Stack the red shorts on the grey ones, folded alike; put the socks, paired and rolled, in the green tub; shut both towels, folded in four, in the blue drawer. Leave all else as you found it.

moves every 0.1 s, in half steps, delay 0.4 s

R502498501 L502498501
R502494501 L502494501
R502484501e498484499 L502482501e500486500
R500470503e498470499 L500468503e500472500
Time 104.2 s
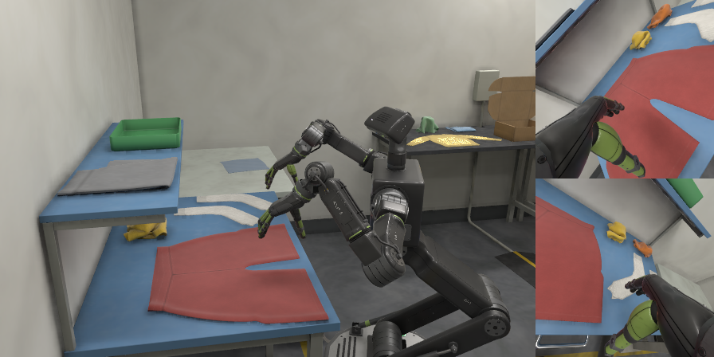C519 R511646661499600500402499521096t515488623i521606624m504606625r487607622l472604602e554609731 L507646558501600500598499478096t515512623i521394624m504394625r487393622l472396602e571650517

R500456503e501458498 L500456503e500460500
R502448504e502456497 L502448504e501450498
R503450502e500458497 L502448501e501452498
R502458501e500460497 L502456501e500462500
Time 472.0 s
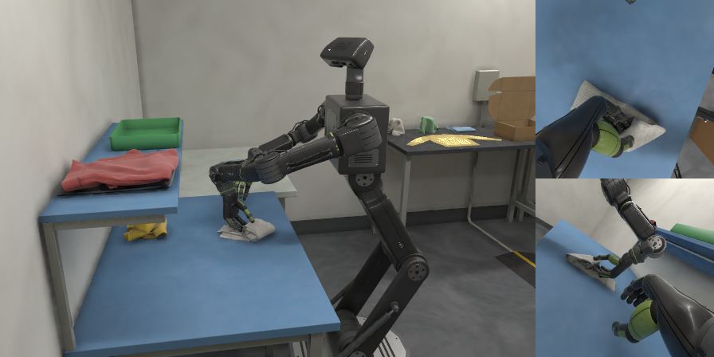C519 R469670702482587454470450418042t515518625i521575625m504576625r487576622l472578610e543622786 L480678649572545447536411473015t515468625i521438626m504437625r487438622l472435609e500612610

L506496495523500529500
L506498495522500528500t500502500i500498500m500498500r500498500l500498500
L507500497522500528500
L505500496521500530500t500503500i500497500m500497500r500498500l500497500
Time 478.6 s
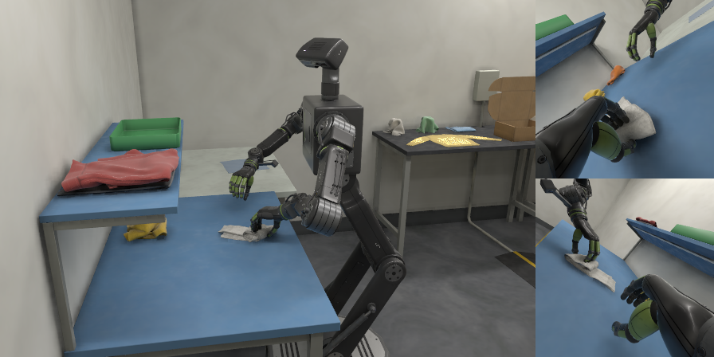C519 R470670702482587454470450418042t515518625i521575625m504576625r487576622l472578610e533612793 L494682642470593520577536447026t516471623i521431625m504428625r488430622l472428609e535627545

L501500498507500510500t503475486i499521492m501510497r500505500l500504500
L501498498507500510500t503474485i498522492m501511497r500504500l500504500
L500496500507500510500t502473484i498523491r500504500l500503500
L499492502m500511496l500503500
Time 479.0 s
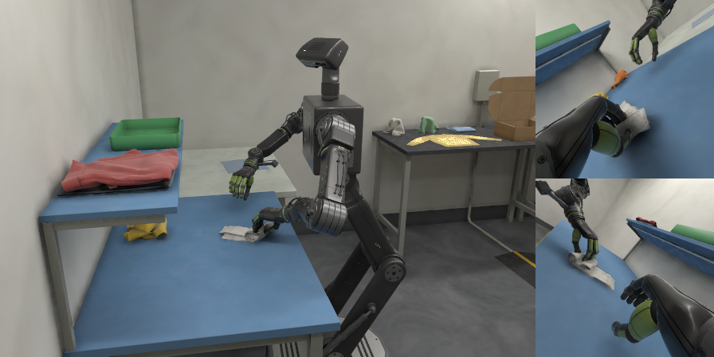C519 R470670702482587454470450418042t515518625i521575625m504576625r487576622l472578610e533612793 L494683642464590524574543449005t517457619i521437624m504436623r488436622l472434609e539628544

L496488502t503472484i499524491m500511496r500503500
L496490502502500501500l500502500
Lt502472485r500502500
Lt503474486i503523491r500502500l500502500
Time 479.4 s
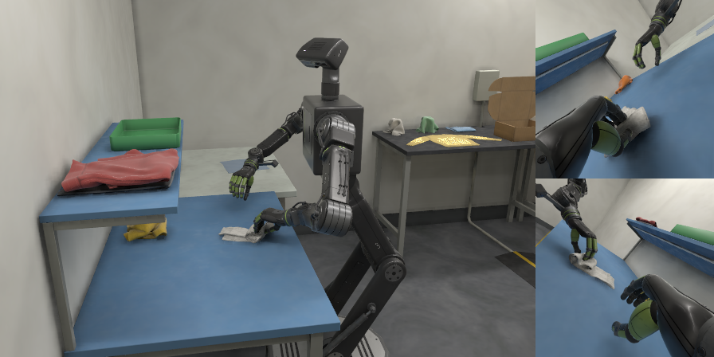C519 R470670702482587454470450418042t515518625i521575625m504576625r487576622l472578610e533612793 L494682642457585529570552451004t518457620i521438625m505438624r488441622l472439609e542628544

Lt502477489i504521493m501508497
Lt502481491i503519493r500502500
Lt500484494i500517495m500507498l501501500
Lt499488495i500515495m500506498
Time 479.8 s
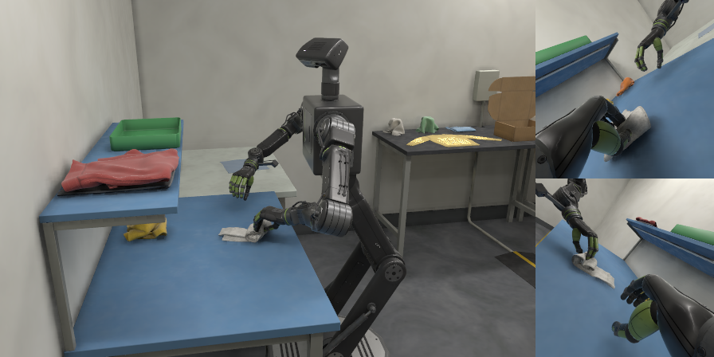C519 R470670702482587454470450418042t515518625i521575625m504576625r487576622l472578610e533612793 L493681642456585530570553452003t517457620i516438625m504440624r488443622l472441609e542628544

L497500500t499491497i500512496m500505498r500502499l500501500
Lt498494498i500510497m500504498l500502500
L500498500t498497500i500508498m500504499
Lt498499500i500507498m500503499
Lt498499500i500505499m500502500r500501500
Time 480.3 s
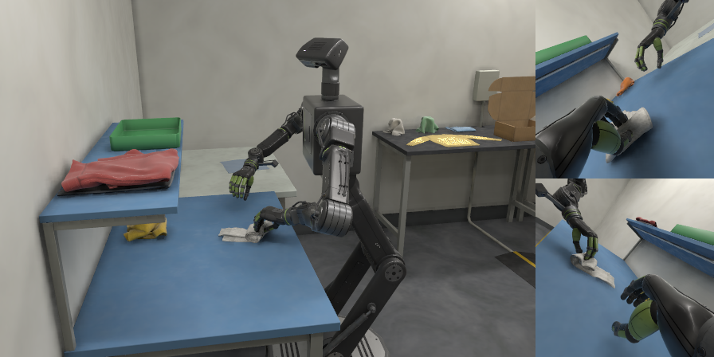C519 R470670702482587454470450418042t515518625i521575625m504576625r487576622l472578610e533612793 L493681642456585530570553452004t518458622i520439626m504440625r488445622l473443609e542628544

Lt498499500r500501500
Lt498499500i500503499
Lr500501500
Lr500501500l500501500
Lt499498500
Li500502500
L498494499495500494500l500499500
L496486502487498483500t499499499i500501500r500498500l500497500
L494480505483500476500r500496500l500495500
L494480505481500472500i500500499r500495500l500495500
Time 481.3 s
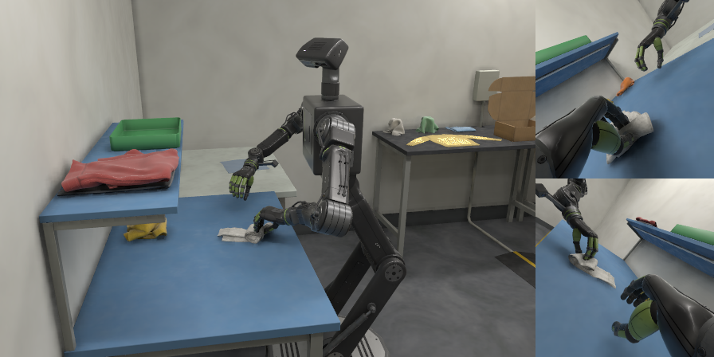C519 R470670702482587454470450418042t515518625i521575625m504576625r487576622l472578610e533612793 L492681643456585530570553452008t516464625i521442625m504441625r487447622l472446609e542628544

L496482505481500469500i500501500m500502500r500497500l500497500
L496484505481500469500t499497500i500501500m500503500
L496484505481500472500t500495499i500502499m500501499r500505500l500505500e429490523
L496484505481500472500t500491497i500505498m500502498
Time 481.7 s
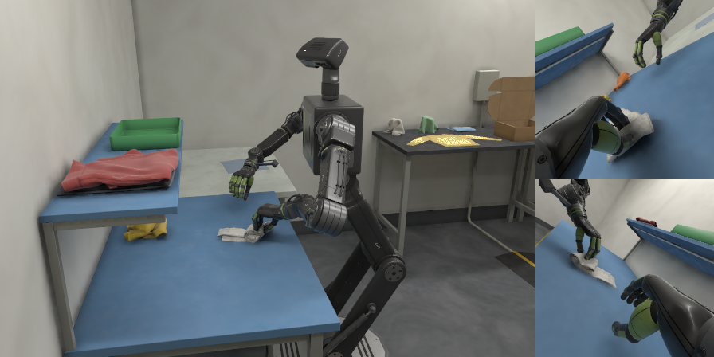C519 R470670702482587454470450418042t515518625i521575625m504576625r487576622l472578610e533612793 L492679643466591523575542449009t516465625i521442626m504441625r487445622l472443609e537627544

L494486505479500470500t501489496i500506498m500503498r500505500l500505500
L494486505482498470500
L494486505482498470500t501488496i499506498
L495488504481498472500
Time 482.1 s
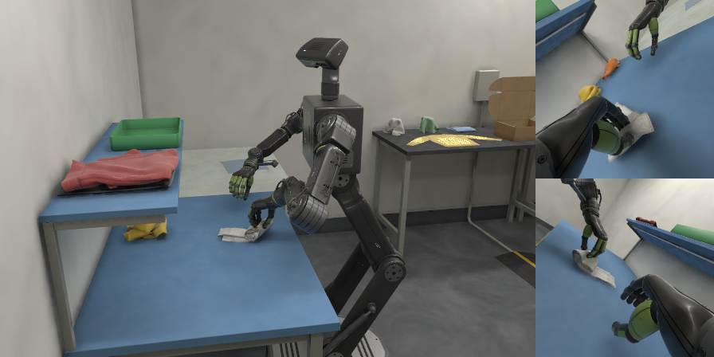C519 R470670702482587454470450418042t515518625i521575625m504576625r487576622l472578610e533612793 L491676643487599509582516445008t515465625i521443626m504442626r487443622l472441609e523626548

L494488505481498472500
L494490505479498470500
L492492504479498470500
L492494504482498470500
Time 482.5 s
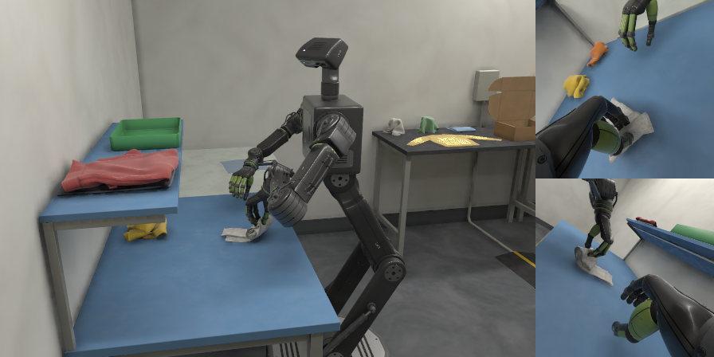C519 R470670702482587454470450418042t515518625i521575625m504576625r487576622l472578610e533612793 L490673644509599495583490445005t515463624i521444625m504442625r487448622l472446609e509624555

L494494505482498470500
L494496505481498472500
L492498504483498473500
L492500504484498471500
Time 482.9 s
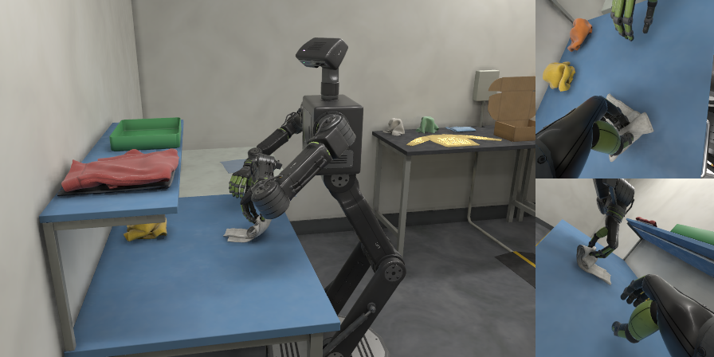C519 R470670702482587454470450418042t515518625i521575625m504576625r487576622l472578610e533612793 L489671645530593480578464450005t515463624i520444625m504443625r487448622l472446609e498621565

L492500501484498471500
L490500503481496472500
L492500504481496472500e473486545
L492502504484498471500e471478543
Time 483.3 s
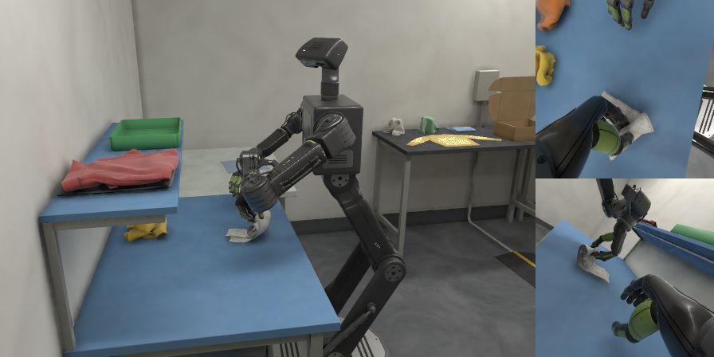C519 R470670702482587454470450418042t515518625i521575625m504576625r487576622l472578610e533612793 L488670645550581469568441457005t515463624i520444625m504443625r487448622l472446609e491620574

L488502506484498471500e472474546
L485502507484496471500t501489497e473476552
L480508510484494471500e477482560
L472516512484494471500e480488572
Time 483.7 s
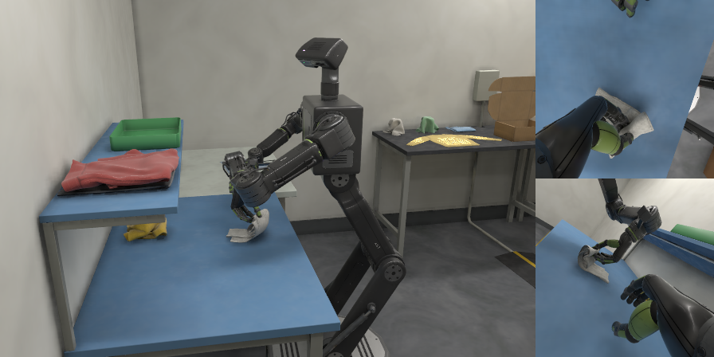C519 R470670702482587454470450418042t515518625i521575625m504576625r487576622l472578610e533611793 L486670646567562460554422469005t515463624i520444625m504443625r487448622l472446609e486619583

L473514510488496479500t501490497i500505499e487492562
Lt500492498i500504499m500502500e495496528
L500500500t500494498i500503499
Lt500495499i500503499r500501500
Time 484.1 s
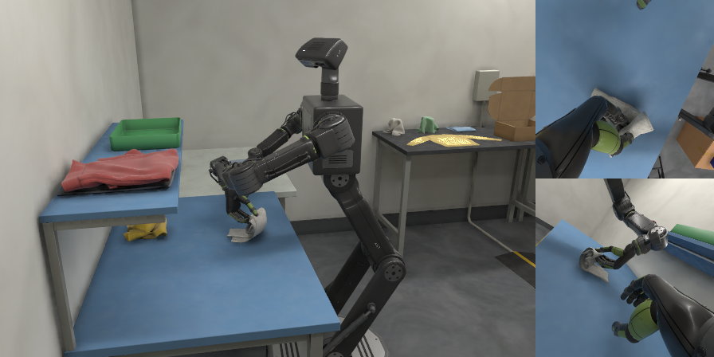C519 R470670702482587454470450418042t515518625i521575625m504576625r487576622l472578610e533611793 L483670648580540456535408481005t515463624i520444625m504443625r487448622l472446609e480614594

L502498497t500496499l500501500
L501498498500498500500i500502500m500501500
Lt500496499
hold
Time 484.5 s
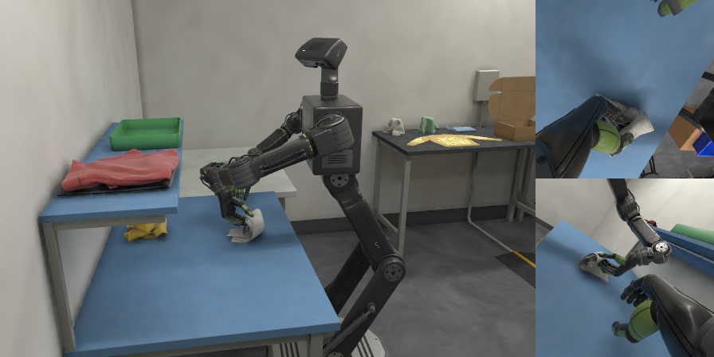C519 R470670702482587454470450418042t515518625i521575625m504576625r487576622l472578610e533611793 L479672650585529455526404486005t515463625i521444625m504443625r487448622l472446609e478613602

Lr500501500
L500500497t500497499
L490504497500496500500
L480508500500490500500
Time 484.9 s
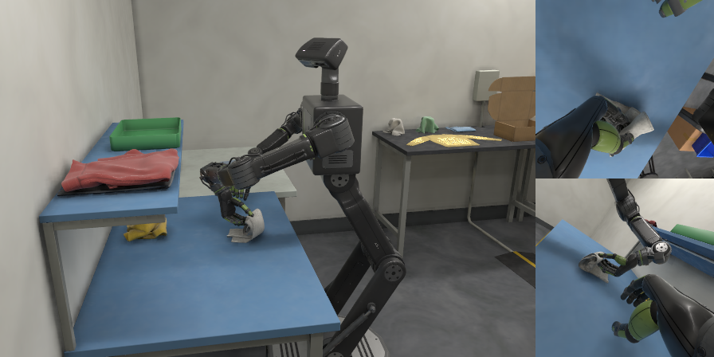C519 R470670702482587454470450418042t515518625i521575625m504576625r487576622l472578610e533611793 L479672650585529456526404487006t515464625i521443626m504443626r487449622l472447609e478613602

L477508501500488500500
L476506500500488500500
L476506500500488500500
L477506498502490501500
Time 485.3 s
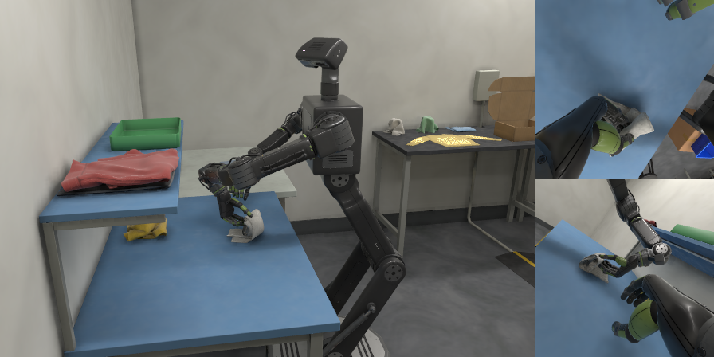C519 R470670702482587454470450418042t515518625i521575625m504576625r487576622l472578610e533611793 L478673650586529458527404487006t515464625i521443626m504443626r487449622l472447609e478613602

L477506498502490501500
L477506498500490503500
L478510499500490503500
L482510497500490503500
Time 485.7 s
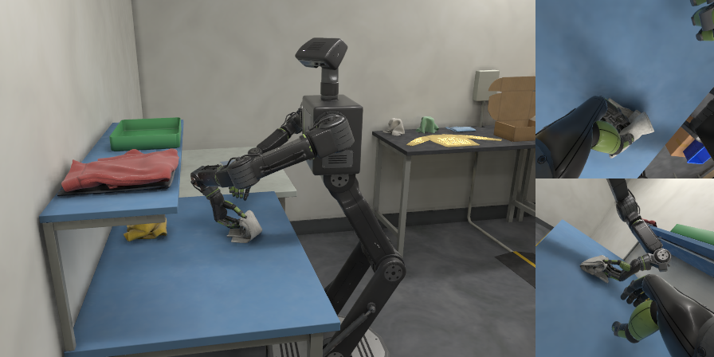C519 R470670702482587454470450418042t515518625i521575625m504576625r487576622l472578610e533611793 L472675650589529466527404490006t515464625i521443626m504443626r487449622l472447609e478614605

L491504496
hold
hold
L503498500
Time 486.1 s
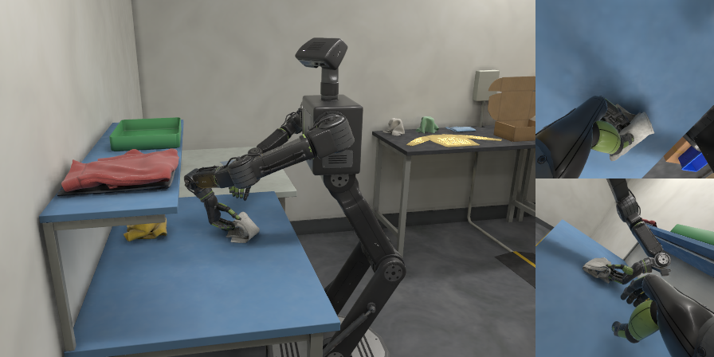C519 R470670702482587454470450418042t515518625i521575625m504576625r487576622l472578610e533611793 L467677651591530473529405491006t515464625i521443626m504443626r487449622l472447609e478614608

hold
hold
L504498498
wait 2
L501500498
Lt500498499i500501499r500499500l500499500
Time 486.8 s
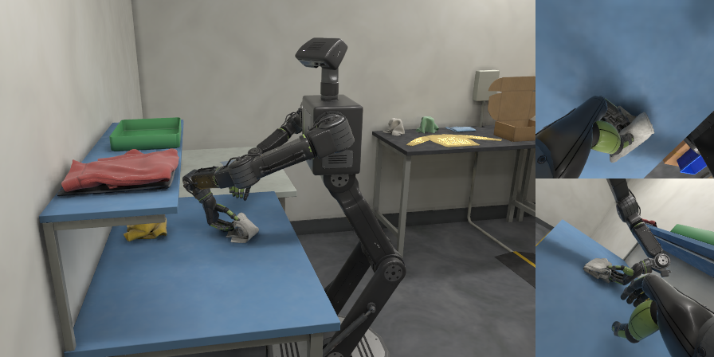C519 R470670702482587454470450418042t515518625i521575625m504576625r487576622l472578610e533611793 L466678651592531474530405492006t515464625i521443626m504443626r487449622l472447609e478614608

L501498498502500504500t500500499i500499500m500499500r500495500l500495500
L504496498503500510500t500503500i500495500m500496500r500489500l499491500
L505494496504500518500t500505500i500494500m500494500r500489500l500491500
L508492496507500527500t500505500i500494499r500491500l500492500
L510490497508500530500t500505500i500495500m500495500r500494500l500493500e501478441
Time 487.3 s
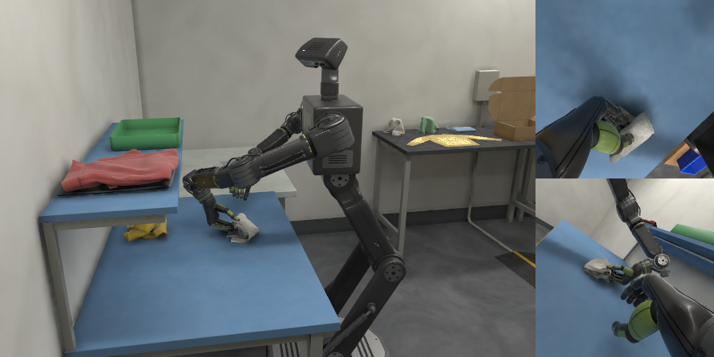C519 R470670702482587454470450418042t515518625i521575625m504576625r487576622l472578610e533611793 L466678651592531475530405492006t515465625i521443626m504443626r487449622l472447609e479615608

L511490495509500531500t500504500i500496500m500496500r500495500l501494500e503480445
L511490495508500533500t500504500i500496500m500495500r500495500l501494500
L510492497510500534500t500504500i500496500m500496500r500495500l501495500
L508494496510500534500t500505500i500496500m500496500r500496500l500495500
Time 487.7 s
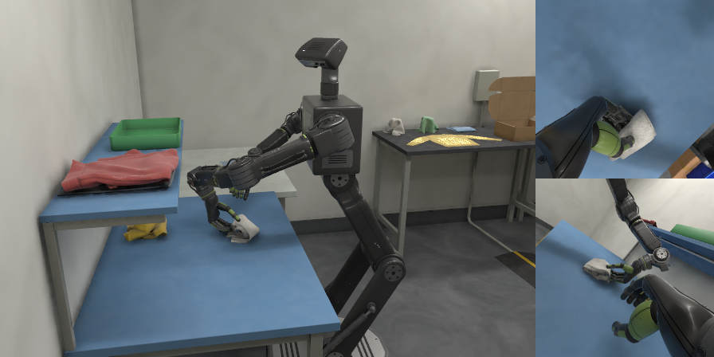C519 R470670702482587454470450418042t515518625i521575625m504576625r487576622l472578610e533611793 L466678651587544476542410489016t515469625i521438625m504437626r487438622l472437609e479613600

L508494496510498534500t500505500i500495500m501496500r500496500l500496500
L508496496510500534500t500505500i500496500m501496500r500496500l500496500
L508496496510500534500t500504500i500496500m500496500r500496500l500496500
L508498496510500534500t500504500i500496500m500496500r500496500l500496500
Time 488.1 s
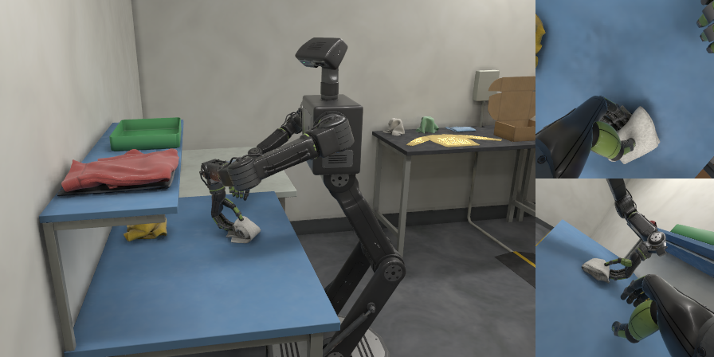C519 R470670702482587454470450418042t515518625i521575625m504576625r487576622l472578610e533611793 L467677650573565479563424483026t515474624i521433625m503432626r487432622l473430609e480609588

L507500497510500534500t500505500i500495500m500495500r500496500l500495500
L507502497510500534500i500496500r500496500l500496500e514502473
L507502497509500536500t500505500i500496500m500496500r500496500l500496500
L504502498510500534500t500504500i500496500m500496500r500496500l500496500
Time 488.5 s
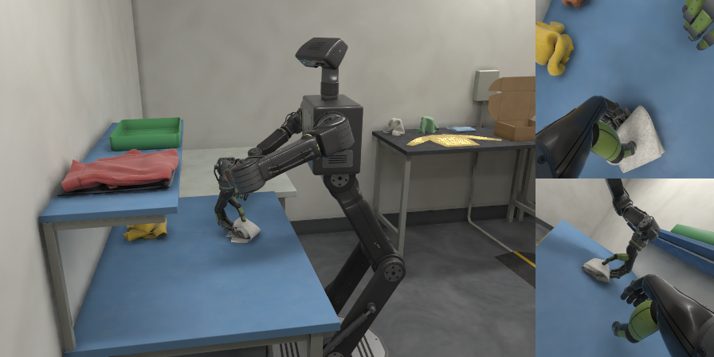C519 R470670702482587454470450418042t515518625i521575625m504576625r487576622l472578610e533611793 L468677650553584485581445478037t515479624i521427625m504427626r487427622l473425609e483608578

L501500498509500529500t500505500i500495500m500495500r500495500l500496500
L498492499t500504500i500496500l500496500
L500482500t500505500i500496500m500496500r500495500l500496500
L504476498500500500500t500505500i500496500m500496500r500496500l500496500
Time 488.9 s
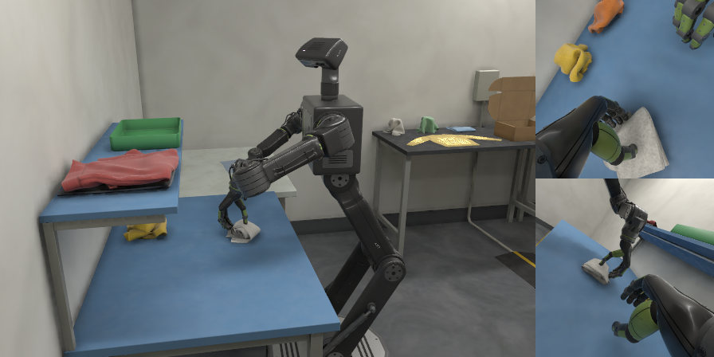C519 R470670702482587454470450418042t515518625i521575625m504576625r487576622l472578610e533612793 L468678650529595491592470475046t515484624i521422625m504422626r487422622l473420610e487609572

L511474495500500503500t500505500i500495500m500495500r500495500l500496500
L515476493501500508500t501505500i500495500m500495500r500495500l500496499
L515482493503500512500
L511490495
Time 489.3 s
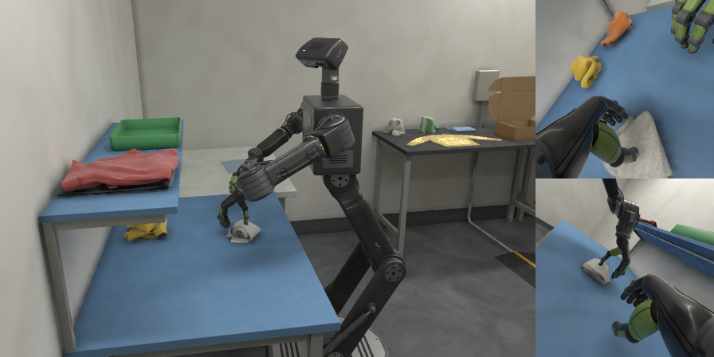C519 R470670702482587454470450418042t515518625i521575625m504576625r487576622l472578610e533612793 L467676650516599495595483474057t515489624i521417625m504417626r487417622l472414610e488611570

Lt500501500
hold
hold
hold
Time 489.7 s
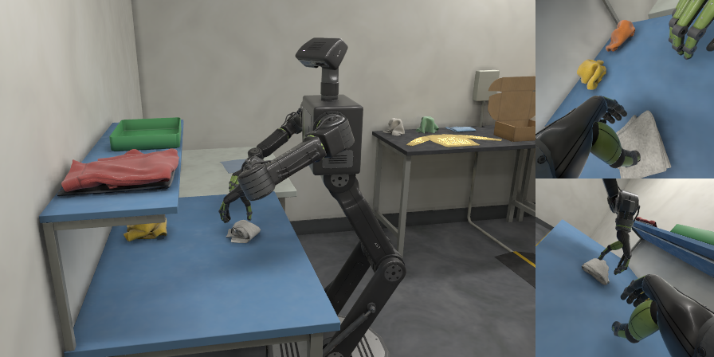C519 R470670702482587454470450418042t515518625i521575625m504576625r487576622l472578610e533612793 L469672650511599497596489473068t515495625i521412625m504412626r487411622l472410609e490610568

L514498495503502510500r500503500l500502501
L524500490506502516500t500490500i500505500m500503499r500506500l500505501
L530500489506502519500t500495500m500505500r500504500e517512483
L527500490506504519500t500496500i500505500m500505500r500505500l500504500
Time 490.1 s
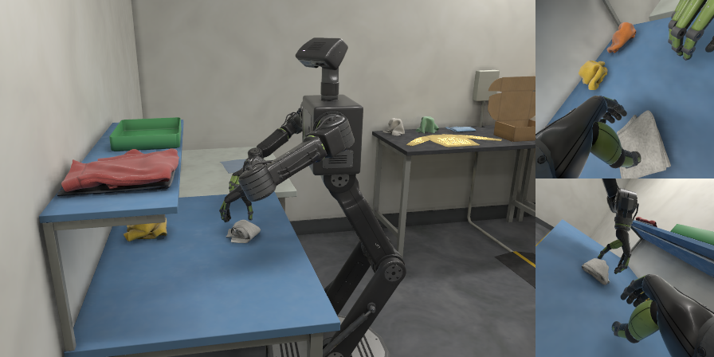C519 R470670702482587454470450418042t515518625i521575625m504576625r487576622l472578610e533612793 L470672650510599497596489473069t515496624i521411625m504411626r487410622l472409609e490610567

L523500492504504518500t500497500i500505500m500505500r500504500l500503500
L520502492504502518500t500494500m500501500r500505500l500505500
L520510492506502519500t501479497i500510499m500505499r500504500
L520518492506500519500t500496500i500505500m500505500r500505500l500504500
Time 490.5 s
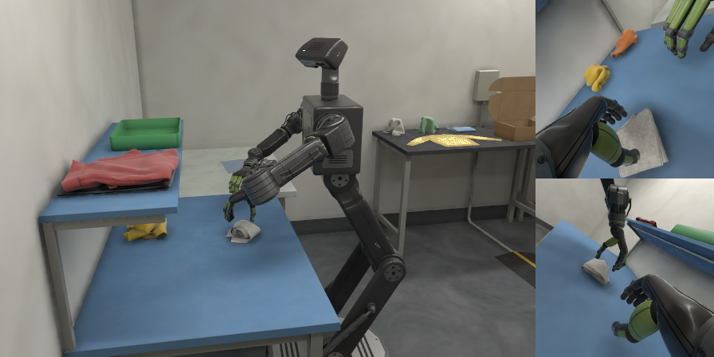C519 R470670702482587454470450418042t515518625i521575625m504576625r487576622l472578610e533612793 L473672648500600500596500472061t515490625i521415625m504414625r487415622l472413610e493612565

L517524493506500519500t500498500i500505500r500505500l500503500
L514528495506500519500t499504501m500504500r500504500l500504500
L510530497505500514500t500497500i500502500m500501500
L506528499505500511500t501483497i500508499m500504499r500504500l500505500e512518501
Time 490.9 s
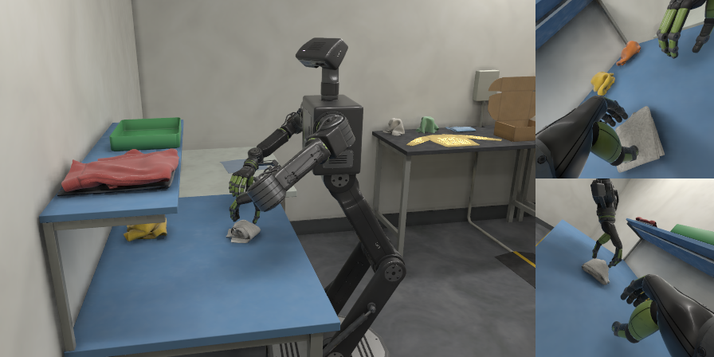C519 R470670702482587454470450418042t515518625i521575625m504576625r487576622l472578610e533612793 L477673647486599504594514470049t515483624i521421625m504418625r487420622l472418610e497616562

L504518498503500510500t503467489i500517496m500508498r500504500l500504500
L504506498503500507500t505459482i499523493m500513497r500505500l500505500
L505500496501500506500t504468484i499520493m500512497r500506500l500505500
L507500497501500506500t503478489i499518494m500510498r500506500l500506500
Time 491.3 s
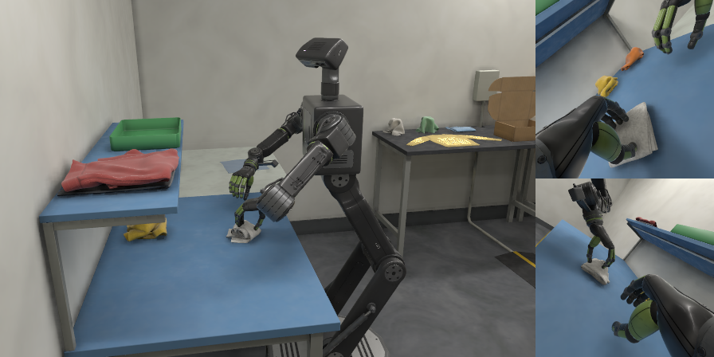C519 R470670702482587454470450418042t515518625i521575625m504576625r487576622l472578610e533612793 L479678646474596508592528471041t515480624i521426625m504423625r487425622l472423610e503623560

L507500497503500507500i500520494m500509498r500506500l500505500
L505500496503500510500t503479489i500521493m500509498r500505500l500505500
L505500496503500510500t503477487i500523492m501510497r500505499l500504500
L505502496503500510500t502476487i499523492l501504500
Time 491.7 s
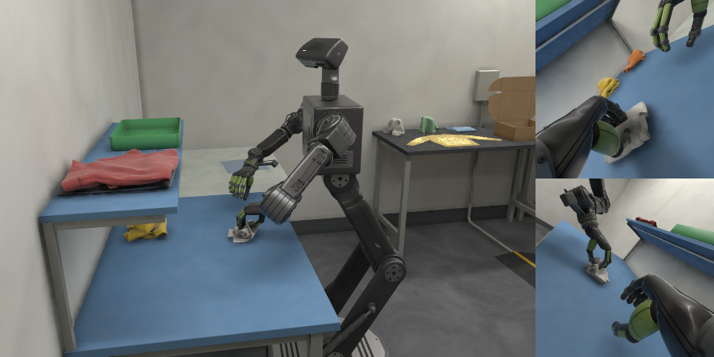C519 R470670702482587454470450418042t515518625i521575625m504576625r487576622l472578610e533612793 L479681646468594510590533471007t517455618i520434624m504432623r487430622l472428610e505625560

L505502496503500512500t502475486i499524491m501510497r500503499
L507500497505500514500r500503500l500502500
L504498498505500514500t502474485i499526490m500511496r500504500l500502500
L503496500503500512500m500511496
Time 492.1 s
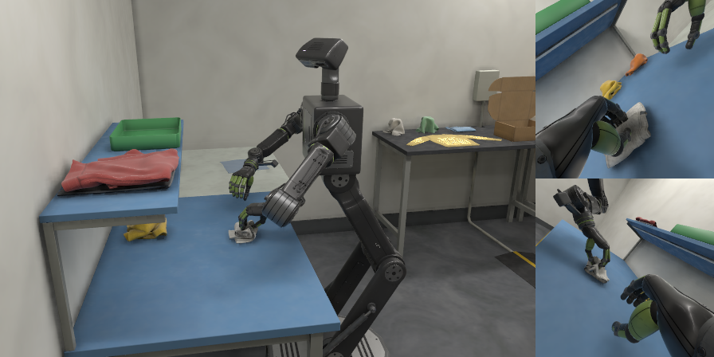C519 R470670702482587454470450418042t515518625i521575625m504576625r487576622l472578610e533612793 L480681646462592512588539472005t518455619i521435625m504435624r487436622l472434610e507627560

L501492498503500510500l500502500
L500488500503500507500t503474485
Lt503473484i502527490m500511496r501502500
hold
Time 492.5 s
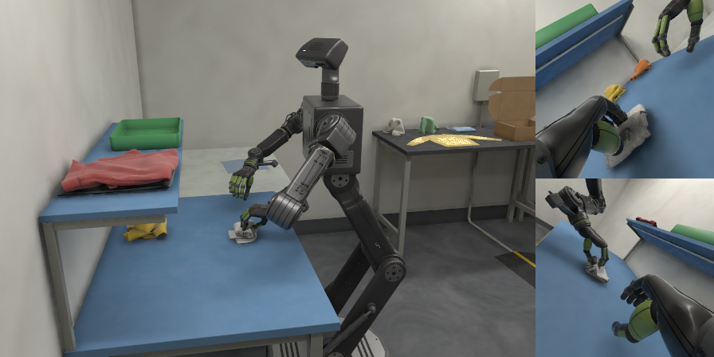C519 R470670702482587454470450418042t515518625i521575625m504576625r487576622l472578610e533612793 L480681646454587515583548473004t518454619i520434625m504436624r487438622l472438610e509629559

Lr501503500l500501500
Lt503472484i499528489m501512496r500503499l500502500
Lt502473484i499527489
L501498498t502474485r500503499l500502500
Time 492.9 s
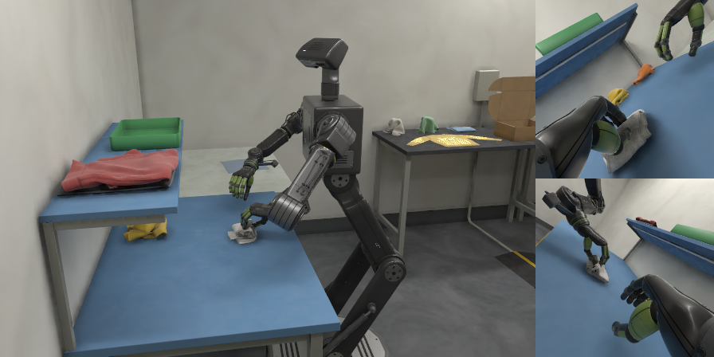C519 R470670702482587454470450418042t515518625i521575625m504576625r487576622l472578610e533612793 L480679646450585516581553474004t517454620i518435626m504436625r487440622l472439610e510630559

Lt500476488i496524491m501510496r500503500
Lt500480490i498522492m501509496
Lt500482492i498520493m501508497l500501500
Lt499483493r500503499l500501500
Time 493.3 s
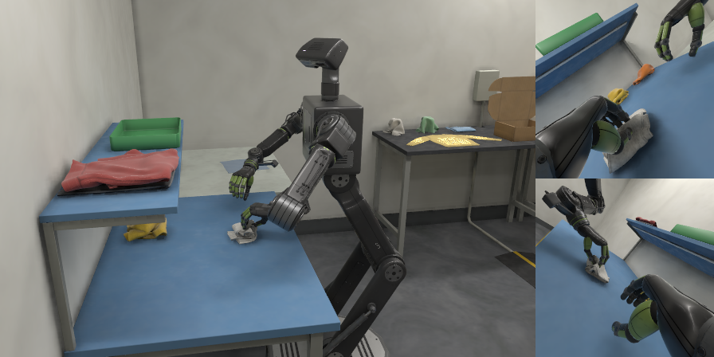C519 R470670702482587454470450418042t515518625i521575625m504576625r487576622l472578610e533612793 L480679646450585516581553474003t520455620i524436626m504438625r487441622l472441610e510630559

Lt499488495i499517494m500506497
Lt499489496i500515495m500505498l500501500
Lt498492497i500512496
Lt498495498i500511497m500503499
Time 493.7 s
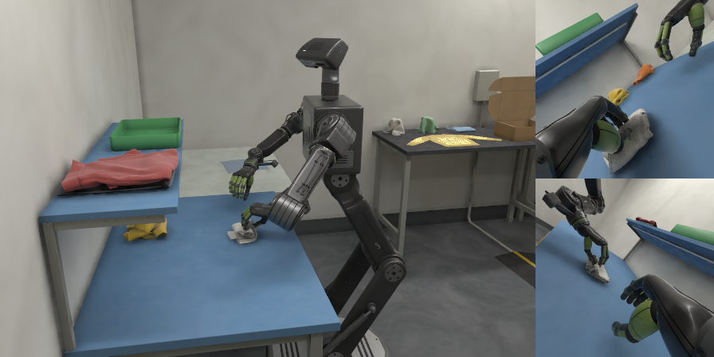C519 R470670702482587454470450418042t515518625i521575625m504576625r487576622l472578610e533612793 L480679646450585516581553474003t518456622i521437627m504438625r487443622l472443610e510630559

L501496498500500497500i500510497e492494504
L497490500496498485500e482484502
L494482501492498474500e474474501
L494480501489500467500e470468501
L493480503490502466500e468466504
L493482503491502469500e466466505
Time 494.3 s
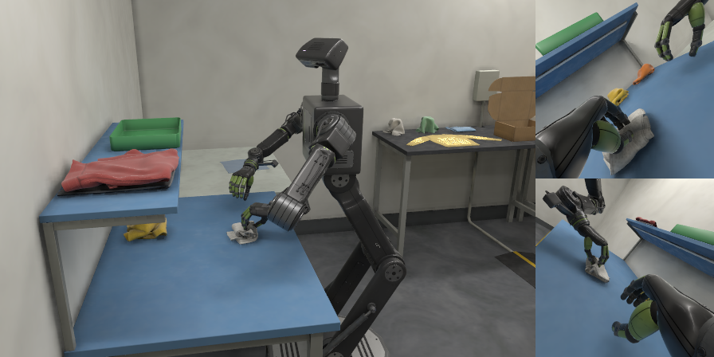C519 R470670702482587454470450418042t515518625i521575625m504576625r487576622l472578610e533612793 L480679646450585516581553474005t518459623i521439626m504439625r487445622l472444610e509629559

L494482501491500469500e466464510
L494484501490500466500
L496486502490500466500t499491497
L496486502489500467500
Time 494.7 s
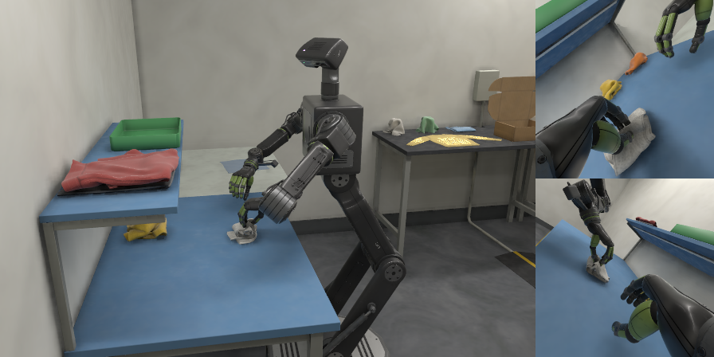C519 R470670702482587454470450418042t515518625i521575625m504576625r487576622l472578610e533612793 L479676646471595509591531471006t518460623i521440626m504440625r487445622l472444610e503623560

L494486501489500467500
L493488503489500467500
L494488501490500466500
L494490501490500466500e474468518
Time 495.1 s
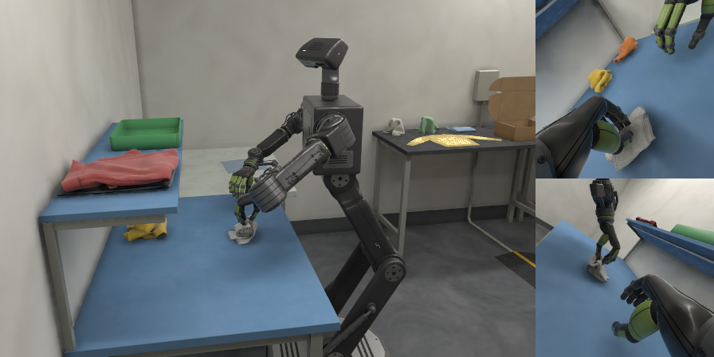C519 R470670702482587454470450418042t515518625i521575625m504576625r487576622l472578610e533612793 L478673647495600502595505470006t517461623i521440626m504440625r487445622l472444610e496615562

L493492500491500469500
L493492503491500469500
L493494503489500467500
L494496501489500467500
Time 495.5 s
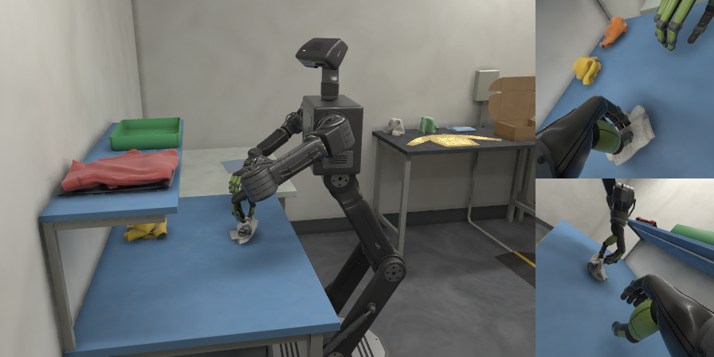C519 R470670702482587454470450418042t515518625i521575625m504576625r487576622l472578610e533612793 L477671647520598493593479471005t517461623i521441626m504440625r487445622l472444610e490609566

L494498501492500467500
L492498501492500467500
L493500500489500467500
L494500501489500467500
